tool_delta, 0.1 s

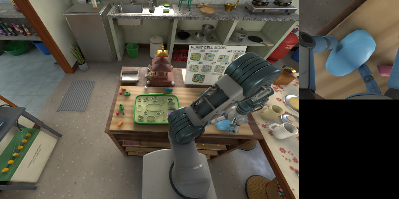R 476 698 334, 0 100 0, -7 0 100, 63, tips 0 -41 158, 124 0 139, 0 41 158, -124 0 138. Base. Camera 742, 0 80 60, 100 0 0

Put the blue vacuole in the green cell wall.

R500500502500500500491t500505500i500500500m500494500r501500501 B500500500
